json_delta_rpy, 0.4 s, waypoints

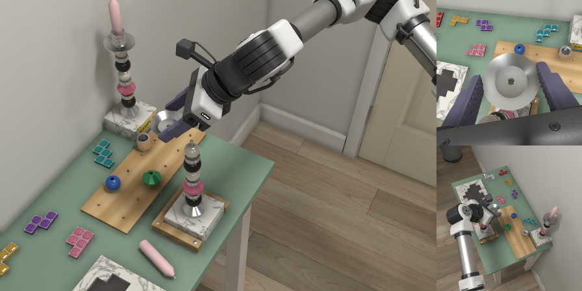R 797 176 254, 65 20 -73, 29 -96 0, 63. Camera 447 782 977, 26 -61 -75, -92 -40 1

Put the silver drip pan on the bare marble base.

{"arm": {"position": {"x": -15.9, "y": 34.4, "z": 22.8}, "rotation": {"roll": 0.0, "pitch": -0.1, "yaw": -0.1}, "grip": 0.52}}
